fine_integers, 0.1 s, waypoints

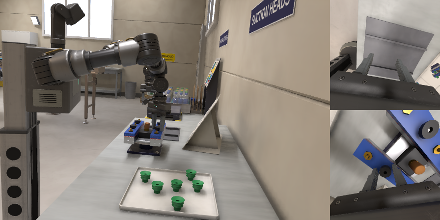R 525 -99 128, 0 0 -100, -66 75 0, 38. L 528 390 166, 0 0 -100, 97 -25 0, 61. Base. Camera 328 -1397 450, 17 97 -18, 98 -16 7
52494,-9884,12830,-11039,29387,61,3829,52828,39044,16634,-24776,-19276,56,6091,0,0,0

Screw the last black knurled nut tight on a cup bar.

52539,-9934,12972,-21231,23145,52,3829,52888,38987,16583,-24762,-19283,26,6091,4,2,0
